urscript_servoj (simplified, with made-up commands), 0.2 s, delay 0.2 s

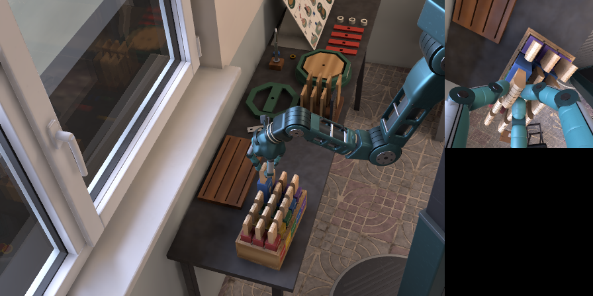R joints -67 13 112 -17 -83 -158, 282 383 241, 6 8 -100, -75 -65 -9, 13, tips 0 -22 153, 10 6 150, -10 6 150. Torso joints 811. Base. Camera -703 859 1527, 64 -23 -73, -42 -90 -9
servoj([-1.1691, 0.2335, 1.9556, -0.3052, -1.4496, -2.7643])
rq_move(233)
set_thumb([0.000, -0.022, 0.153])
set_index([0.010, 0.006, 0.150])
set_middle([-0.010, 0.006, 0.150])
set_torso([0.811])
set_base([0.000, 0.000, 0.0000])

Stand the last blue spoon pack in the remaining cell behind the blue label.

servoj([-1.1695, 0.2225, 1.9341, -0.3070, -1.4179, -2.7540])
rq_move(255)
set_thumb([0.000, -0.006, 0.146])
set_index([-0.001, 0.000, 0.143])
set_middle([0.000, 0.000, 0.144])
set_base([0.000, 0.000, 0.0002])
